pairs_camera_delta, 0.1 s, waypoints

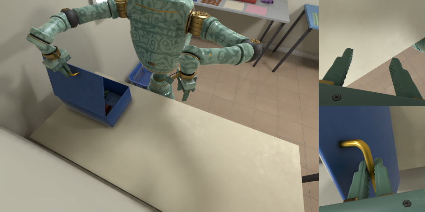R -488 -172 783, 2 51 86, -43 78 -46, 10. L 109 -60 704, -2 55 83, -26 -81 53, 58. Base. Camera 960, 1 -56 -83

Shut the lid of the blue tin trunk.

R: position x=+20 y=-30 z=+45 rotation rx=+3.9 ry=+0.9 rz=-1.2 grip=-3 | L: position x=+0 y=+0 z=+0
